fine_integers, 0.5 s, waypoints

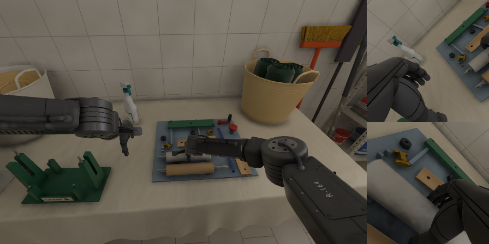R 644 -68 34, 0 0 -100, 100 -1 0, 61, tips 12 2 104, 18 76 106, 3 76 105, -10 77 102, -23 78 91. L 506 140 281, 0 0 -100, -100 0 0, 60, tips 13 -3 104, 18 -76 105, 3 -76 105, -10 -77 102, -23 -78 91. Base. Camera 140 -6 660, 77 -6 -63, -7 -100 0
64380,-6762,3445,-22284,-22120,-26,6109,1244,237,10449,1768,7620,10566,342,7592,10527,-1044,7653,10224,-2343,7804,9056,50640,14013,28088,22220,-22187,-24,6035,1274,-305,10429,1766,-7608,10522,339,-7591,10508,-1044,-7672,10216,-2343,-7805,9056,0,0,0

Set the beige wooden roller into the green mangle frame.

64381,-6789,3392,-22294,-22123,-31,2901,1251,1691,10454,1766,6355,10568,344,6057,10535,-1044,6138,10227,-2335,6031,9152,50641,13994,28081,22211,-22179,-14,6022,1284,-281,10426,1762,-7589,10543,342,-7551,10519,-1048,-7653,10217,-2315,-7883,9035,0,6,-2
